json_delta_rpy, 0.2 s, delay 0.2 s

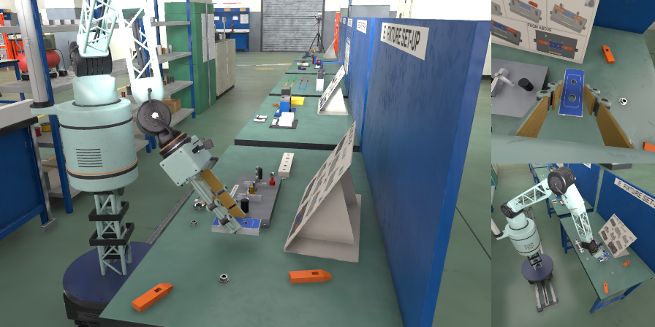R -683 -590 74, -12 -60 -79, -98 18 1, 55. Base. Camera -1640 -615 586, 94 -1 -35, -1 -100 0

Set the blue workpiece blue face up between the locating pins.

{"arm": {"position": {"x": 15.4, "y": -4.3, "z": 17.4}, "rotation": {"roll": -0.2, "pitch": 0.2, "yaw": 7.8}, "grip": 0.27}}
